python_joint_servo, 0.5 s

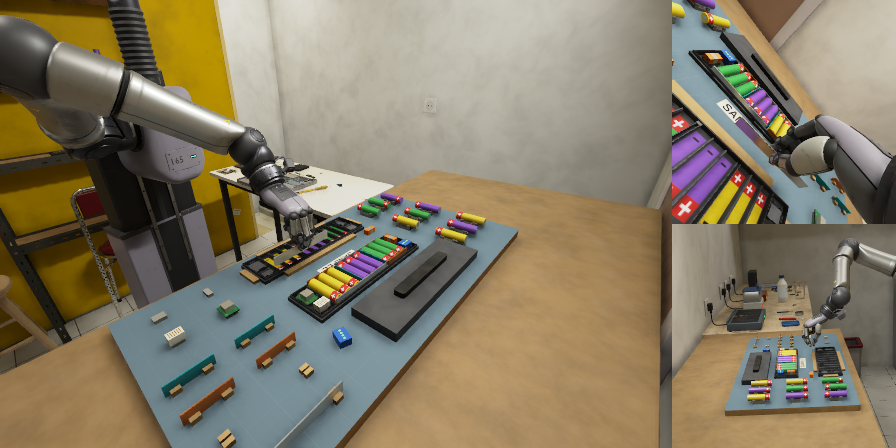R joints 120 29 50 114 -122 -62 107, 521 -54 73, 9 -1 -100, 98 -20 9, 0, tips 13 35 104, 21 44 105, 5 45 105, -9 36 47. Torso joints 748. Base. Camera 848 -434 350, -49 75 -44, 85 53 -4
arm.servo_j([2.099, 0.512, 0.872, 1.996, -2.122, -1.090, 1.874])
arm.gripper.move(0.000)
arm.move_thumb(0.013, 0.035, 0.104)
arm.move_index(0.021, 0.044, 0.105)
arm.move_middle(0.005, 0.045, 0.105)
arm.move_ring(-0.009, 0.036, 0.047)
torso.move(0.748)
base.move(0.000, 0.000, 0.000)

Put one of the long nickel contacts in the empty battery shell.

arm.servo_j([2.048, 0.439, 0.892, 2.008, -2.154, -1.133, 1.969])
arm.move_thumb(0.014, 0.046, 0.099)
arm.move_index(0.019, 0.038, 0.102)
arm.move_middle(0.004, 0.040, 0.102)
arm.move_ring(-0.008, 0.035, 0.048)
torso.move(0.749)
